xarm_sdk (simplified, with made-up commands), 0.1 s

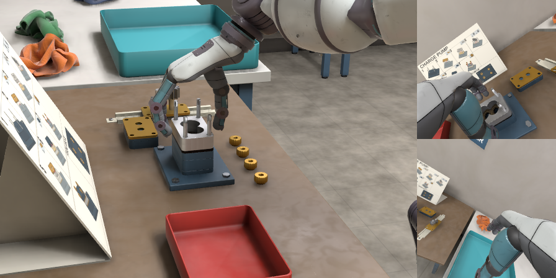R 545 -429 445, 0 0 -100, 100 0 0, 119, tips 21 -14 152, 30 130 154, 6 130 155. L 707 161 95, 3 1 -100, -99 -13 -3, 80, tips 21 -8 153, 33 -108 155, 9 -108 154. Camera 837 1342 585, -12 -91 -40, -99 13 1
right.set_servo_cartesian([545.1, -429.2, 444.8, 179.8, 0.0, 89.9])
right.set_gripper_position(850)
right.move_thumb(21.3, -13.5, 151.9)
right.move_index(30.0, 129.6, 153.6)
right.move_middle(5.7, 130.2, 154.5)
left.set_servo_cartesian([706.6, 161.4, 94.8, -178.4, 0.2, -82.8])
left.set_gripper_position(570)
left.move_thumb(21.3, -7.7, 153.3)
left.move_index(33.3, -108.0, 154.7)
left.move_middle(8.9, -107.9, 154.4)

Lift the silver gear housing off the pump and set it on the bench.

right.set_servo_cartesian([544.8, -429.2, 444.5, 179.8, -0.1, 89.9])
left.set_servo_cartesian([706.6, 161.4, 86.8, -178.3, 0.2, -82.8])
left.set_gripper_position(502)
left.move_thumb(21.3, -12.6, 153.3)
left.move_index(33.3, -103.2, 154.7)
left.move_middle(8.9, -103.4, 154.4)
